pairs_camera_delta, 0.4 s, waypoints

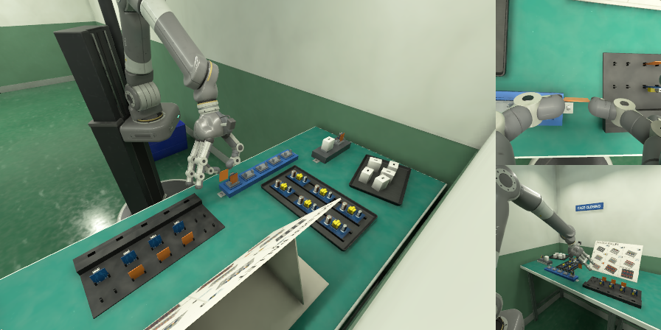R -76 16 690, 19 95 26, -77 31 -56, 24, tips 0 -27 158, 30 100 174, 0 21 161, -30 101 174. Base. Camera 564, 0 -80 -61

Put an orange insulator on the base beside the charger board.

position x=+65 y=-43 z=+69 rotation rx=-0.5 ry=-0.2 rz=+0.4 grip=-15 thumb thumb_x=+0 thumb_y=+3 thumb_z=-1 index index_x=+0 index_y=+1 index_z=-1 middle middle_x=+0 middle_y=-6 middle_z=-2 ring ring_x=+0 ring_y=+0 ring_z=+0 | base forward=+0 left=+0 turn_left=+0.0
